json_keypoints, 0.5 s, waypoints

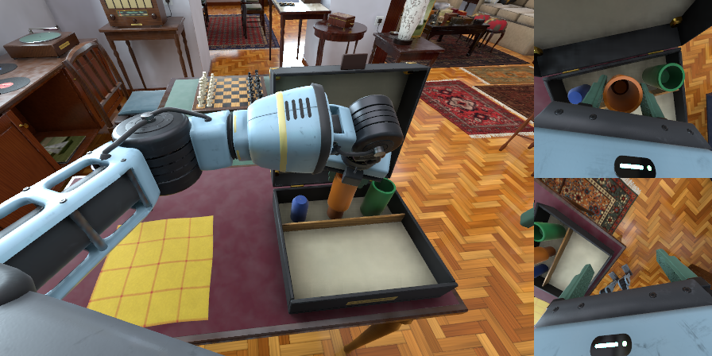R 440 -348 1055, 15 -7 -99, -34 -94 1, 110. L 590 -62 939, 39 -3 -92, -7 -100 0, 55. Base. Head 15 46. Camera 186 21 1326, 67 18 -72, 26 -97 0
{"right": {"points": [421.7, -340.1, 1173.5, 461.7, -287.0, 1054.3, 418.1, -409.4, 1056.0]}, "left": {"points": [544.1, -58.5, 1050.1, 587.6, -99.6, 939.6, 593.2, -25.2, 939.3]}, "base": [0.0, 0.0, 0.000], "head": [0.260, 0.802]}

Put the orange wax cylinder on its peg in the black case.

{"right": {"points": [421.6, -340.5, 1173.4, 461.6, -287.3, 1054.3, 418.0, -409.8, 1055.9]}, "left": {"points": [544.3, -58.7, 1002.7, 588.1, -95.9, 892.1, 593.1, -29.4, 891.9]}, "base": [0.1, -0.1, 0.000]}
